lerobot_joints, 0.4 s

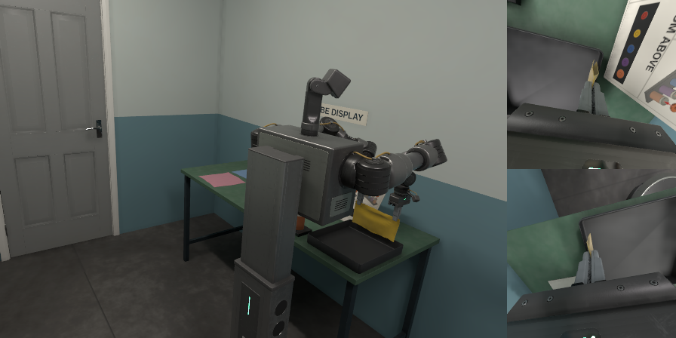R joints 97 6 -122 68 -63 18 68, 615 -122 972, 0 0 -100, -100 6 0, 3. L joints 97 -1 -126 60 -61 24 61, 631 87 975, 0 0 -100, 100 -7 0, 3. Torso joints 826. Base. Camera -921 -796 1636, 64 71 -30, 76 -65 7
{"right_j1.pos": 97.5, "right_j2.pos": 5.6, "right_j3.pos": -122.1, "right_j4.pos": 67.8, "right_j5.pos": -63.3, "right_j6.pos": 18.5, "right_j7.pos": 68.1, "right_grip.pos": 2, "left_j1.pos": 97.4, "left_j2.pos": -1.2, "left_j3.pos": -125.6, "left_j4.pos": 59.5, "left_j5.pos": -61.5, "left_j6.pos": 23.7, "left_j7.pos": 60.6, "left_grip.pos": 2, "t1.pos": 826.1, "forward.pos": 0.0, "left.pos": 0.0, "turn_left.pos": 0.0}

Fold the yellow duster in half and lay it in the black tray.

{"right_j1.pos": 94.2, "right_j2.pos": 4.8, "right_j3.pos": -122.9, "right_j4.pos": 65.2, "right_j5.pos": -61.6, "right_j6.pos": 16.9, "right_j7.pos": 67.1, "right_grip.pos": 4, "left_j1.pos": 93.8, "left_j2.pos": -2.2, "left_j3.pos": -126.8, "left_j4.pos": 56.2, "left_j5.pos": -59.7, "left_j6.pos": 22.5, "left_j7.pos": 59.6, "left_grip.pos": 3, "t1.pos": 826.2, "forward.pos": 0.0, "left.pos": 0.0, "turn_left.pos": 0.0}
